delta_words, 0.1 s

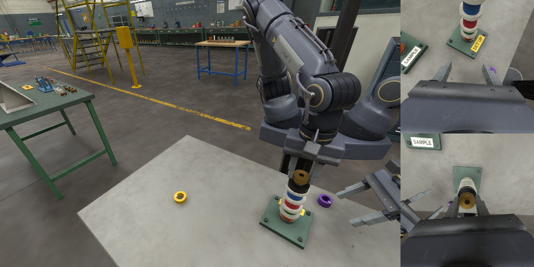R 238 362 330, 0 100 0, -87 0 50, 38. L 375 463 300, -65 74 14, 21 0 98, 74. Base. Camera 561, -4 55 84, 100 6 0

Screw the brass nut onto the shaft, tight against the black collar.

R right 0 cw 29 close 5 L tipaway 0 B500500500
